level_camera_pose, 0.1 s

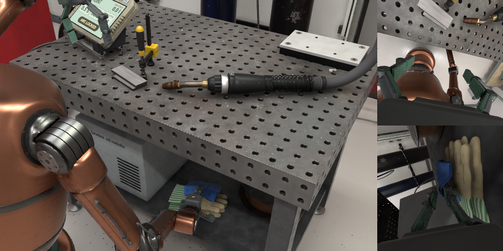R 41 1227 1154, 21 36 91, -9 93 -34, 20. L -287 485 1042, 18 98 -11, 82 -21 -53, 138. Camera 1329, 0 60 80, 100 1 0
R510807538521536591491593466020 L428621510518598489582479447138

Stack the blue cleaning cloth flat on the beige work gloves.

R508814531520541589489591460001
